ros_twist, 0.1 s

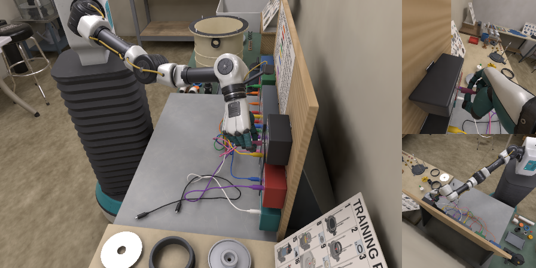R 495 -753 1062, 37 -20 -91, -44 -90 2, 2, tips 19 34 107, 20 57 108, 7 45 63, -10 44 55, -22 42 51. Base. Camera 292 -1287 1583, 8 76 -64, 99 -15 -5

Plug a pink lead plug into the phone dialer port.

twist: {linear: {x: 0.000, y: 0.000, z: 0.000}, angular: {x: 0.00, y: 0.00, z: 0.00}}
gripper: {position: 0.000}
thumb: {thumb_x: -0.002, thumb_y: 0.017, thumb_z: -0.018}
index: {index_x: 0.001, index_y: -0.018, index_z: -0.019}
middle: {middle_x: 0.000, middle_y: 0.000, middle_z: 0.000}
ring: {ring_x: 0.000, ring_y: 0.000, ring_z: 0.000}
little: {little_x: 0.000, little_y: 0.000, little_z: 0.000}
cmd_vel: {linear: {x: 0.000, y: 0.000}, angular: {z: 0.00}}
